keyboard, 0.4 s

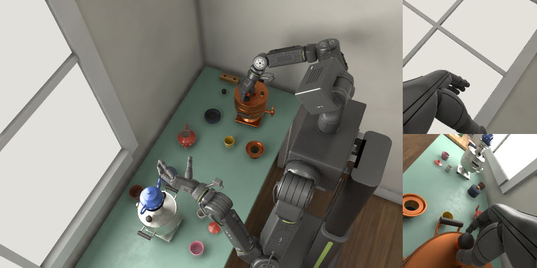R 83 1515 1156, 1 100 -1, -80 0 -60, 19, tips 11 17 104, 14 59 106, 5 38 58, -8 35 52, -18 33 46. L -184 1109 608, -28 -2 96, 92 30 27, 81, tips 13 10 103, 18 -89 104, 3 -90 105, -11 -90 102, -24 -88 86. Base. Camera 1748, -8 84 54, 100 9 0

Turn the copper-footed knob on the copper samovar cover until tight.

R> x14 thumb -10 11 -1 index 9 -10 -1
